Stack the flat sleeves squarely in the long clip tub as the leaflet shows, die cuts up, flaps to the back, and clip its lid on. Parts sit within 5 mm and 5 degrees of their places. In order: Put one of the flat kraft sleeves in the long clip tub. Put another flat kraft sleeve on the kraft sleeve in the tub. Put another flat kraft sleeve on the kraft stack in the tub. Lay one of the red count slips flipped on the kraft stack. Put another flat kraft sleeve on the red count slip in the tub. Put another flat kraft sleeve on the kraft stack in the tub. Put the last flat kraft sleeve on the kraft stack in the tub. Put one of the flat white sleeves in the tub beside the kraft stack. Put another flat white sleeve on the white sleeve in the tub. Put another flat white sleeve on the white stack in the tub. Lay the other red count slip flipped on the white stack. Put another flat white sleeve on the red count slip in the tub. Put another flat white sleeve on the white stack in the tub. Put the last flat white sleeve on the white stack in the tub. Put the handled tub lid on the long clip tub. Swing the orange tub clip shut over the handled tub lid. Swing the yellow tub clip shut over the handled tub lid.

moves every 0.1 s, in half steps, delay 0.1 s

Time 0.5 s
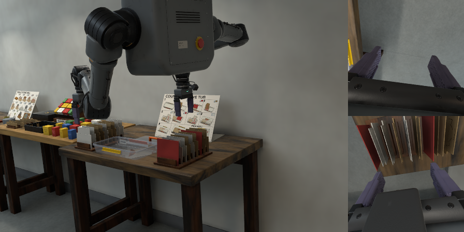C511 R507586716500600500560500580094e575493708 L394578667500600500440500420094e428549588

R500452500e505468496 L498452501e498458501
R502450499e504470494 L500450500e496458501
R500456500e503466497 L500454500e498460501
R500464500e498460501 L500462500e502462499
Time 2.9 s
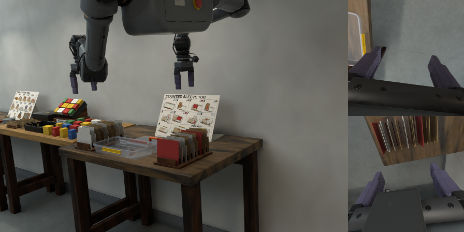C511 R511553716500600500562500578094e577459706 L396545670500600500438500422094e428515589

B502500469
B502500463
B503500458
B503500453
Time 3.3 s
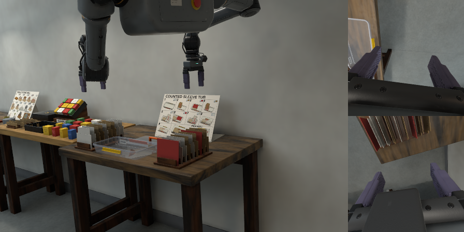C511 R523553715500600500570500571094e587459699 L405545681500600500430500429094e428515596

B504500448
B504500443
B504500438
B504500434
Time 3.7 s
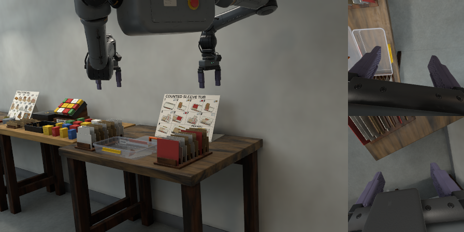C511 R543553710500600500581500559094e603459684 L421545696500600500419500441094e430515608

B505500431
B505500427
B505500424
B505500422
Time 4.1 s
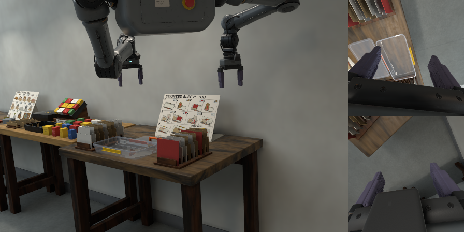C511 R568553698500600500592500540094e621459661 L446545711500600500408500460094e435515623

B506500420
B506500418
B506500417
B505500417
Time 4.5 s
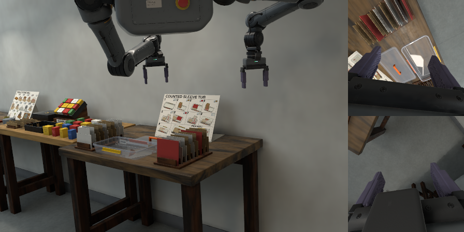C511 R593553679500600500599500516094e635459630 L478545722500600500401500484094e445515639

B505499417
B506499417
B506500417
B506500418
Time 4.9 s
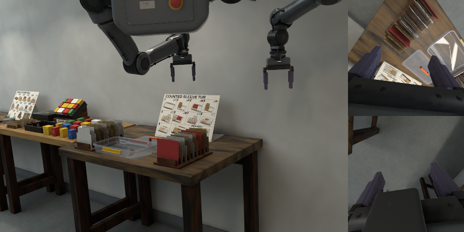C511 R613553653500600500600500490094e640459595 L512545724500600500400500510094e459515652

B505500421
B505500423
B505500425
B505500428
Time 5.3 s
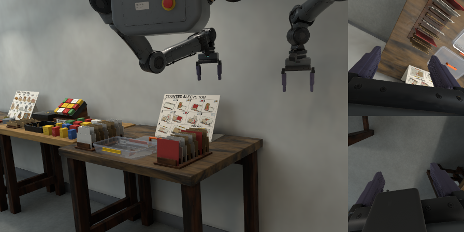C511 R624553624500600500594500466094e637459561 L544545718500600500406500534094e476515661

B505500432
B505500435
B504500439
B503500444
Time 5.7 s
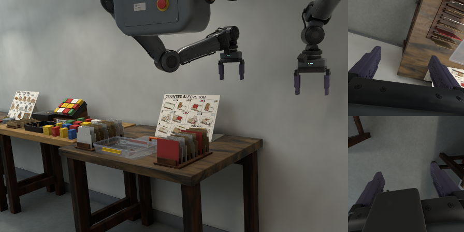C511 R629553599500600500585500447094e628459533 L570545707500600500415500553094e491515666

B503500449
B503500454
B503500459
B503500465
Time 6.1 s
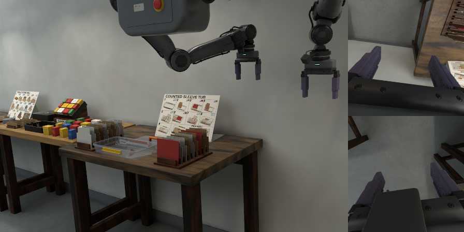C511 R628553579500600500576500435094e617459514 L586545695500600500424500565094e503515667

B502500471
B502500476
B501500482
B501500489
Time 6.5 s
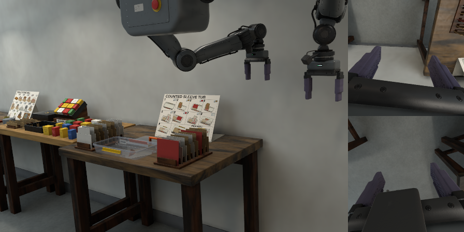C511 R627553569500600500570500429094e609459504 L595545687500600500430500571094e511515666

B500500495
hold
hold
hold
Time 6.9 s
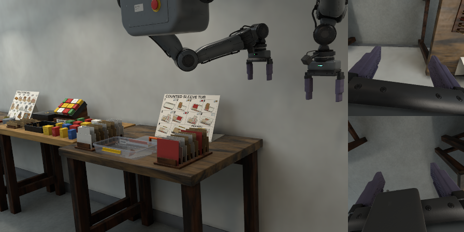C511 R626553567500600500569500428094e607459502 L596545686500600500431500572094e512515666

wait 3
L505498507504502499500
L511494517513508495500
L517490530523514492500
L525486540532522488500
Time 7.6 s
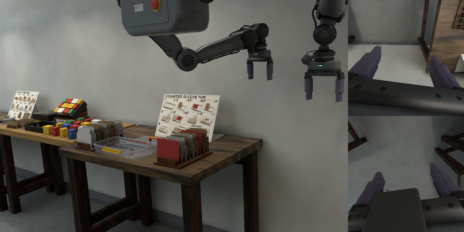C511 R626553567500600500569500428094e607459502 L597545688502600504433498574094e512515667

L534480547539530485500
L541476549546536485500
L545474547552544485500
L546478538555554486500
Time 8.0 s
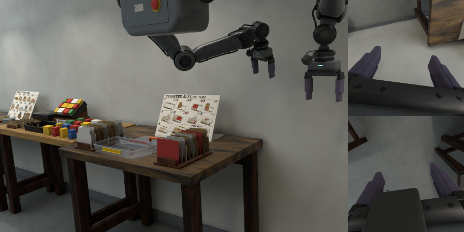C511 R626553567500600500569500428094e607459502 L605540698515594531449480584094e509514677

L542488523552562490500
L534504507549568495500e462478576
L520530497545572500500e458468584
L496560501537570508500e452462584
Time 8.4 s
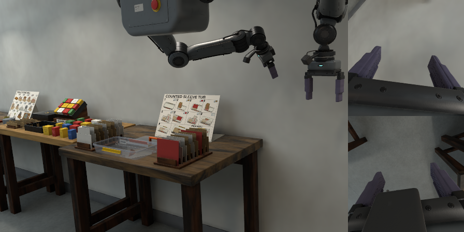C511 R626553567500600500569500428094e607459502 L614538703542574553486448584094e503510692

L469592514522564513500e447458581
L439614531509554520500e444452578
L402628547498546529500e440446573
L365632556488538536500e435444567
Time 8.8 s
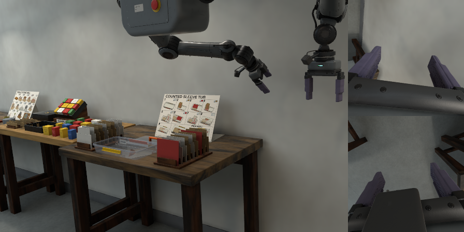C511 R626553567500600500569500428094e607459502 L608556706559569542529433568094e492500710

L332626564482526543500e434444558
L307612565479514546500e435444549
L294592561475506548500e436446541
L292572555472498546500e440452533
